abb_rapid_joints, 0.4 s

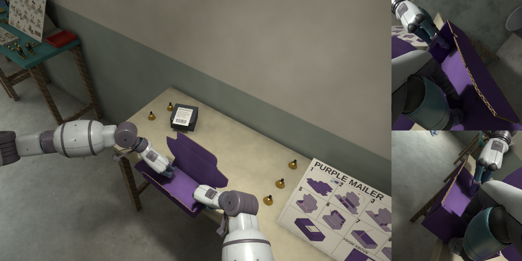R joints 50 40 -46 101 80 -62 -60, 630 -88 833, 18 12 -98, -4 99 12, 0, tips 22 50 152, 24 75 153, 9 57 78. L joints 47 47 -47 105 76 -47 -63, 647 134 822, 39 -10 -91, -1 99 -11, 0, tips 19 -49 151, 23 -81 155, 9 -54 88. Torso joints 514. Base. Camera 224 -346 1809, 52 41 -75, 64 -76 3
T_ROB_R: MoveAbsJ [50.4,40.4,-45.6,101.2,80.4,-62.0,-59.9], vmax, fine, tool0;
T_ROB_R: g_MoveTo 0.0;
T_ROB_R: Set_thumb [21.9,49.6,151.7];
T_ROB_R: Set_index [24.0,74.7,153.4];
T_ROB_R: Set_middle [8.5,56.5,78.0];
T_ROB_L: MoveAbsJ [47.4,47.4,-47.4,104.8,76.0,-47.3,-63.4], vmax, fine, tool0;
T_ROB_L: g_MoveTo 0.0;
T_ROB_L: Set_thumb [18.7,-48.6,151.1];
T_ROB_L: Set_index [23.2,-80.9,155.4];
T_ROB_L: Set_middle [8.9,-53.6,88.5];
Set_torso [513.5];
Set_base [0.0,0.0,0.0];

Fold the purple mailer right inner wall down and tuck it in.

T_ROB_R: MoveAbsJ [51.5,39.5,-46.0,99.0,81.6,-63.3,-62.2], vmax, fine, tool0;
T_ROB_R: Set_thumb [22.8,58.3,148.7];
T_ROB_R: Set_index [25.1,66.7,151.0];
T_ROB_R: Set_middle [8.5,56.5,79.0];
T_ROB_L: MoveAbsJ [47.0,47.1,-47.6,104.4,73.9,-47.0,-60.9], vmax, fine, tool0;
T_ROB_L: g_MoveTo 4.2;
T_ROB_L: Set_thumb [21.2,-42.1,153.2];
T_ROB_L: Set_index [23.3,-78.2,154.7];
T_ROB_L: Set_middle [8.8,-54.0,90.9];
Set_base [0.1,-0.1,0.0];
